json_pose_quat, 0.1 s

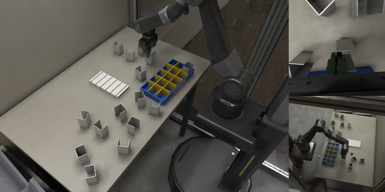R 580 -63 90, 0 1 -100, -10 -100 -1, 2. Base. Camera -22 839 960, 38 -54 -75, -82 -57 0
{"arm": {"position": [0.580, -0.063, 0.090], "rotation": [0.003, -0.999, 0.049, 0.001], "gripper": 0.002}, "base": [0.000, 0.000, 0.000]}

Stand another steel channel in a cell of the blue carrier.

{"arm": {"position": [0.572, -0.066, 0.140], "rotation": [0.003, -0.996, 0.084, 0.001], "gripper": 0.000}}
